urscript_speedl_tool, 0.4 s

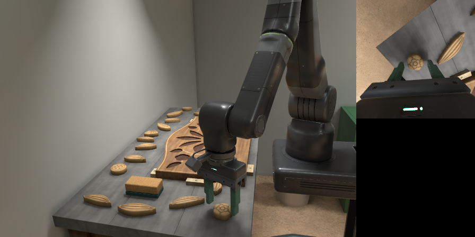R 79 426 590, 1 100 0, -71 0 70, 63. Base. Camera 1259, -2 32 95, 100 7 0

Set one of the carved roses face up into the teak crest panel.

speedl(in_tool([-0.001, 0.002, 0.028, 0.00, 0.02, 0.01]), a=5)
rq_move(168)
set_base([0.000, 0.000, 0.000])
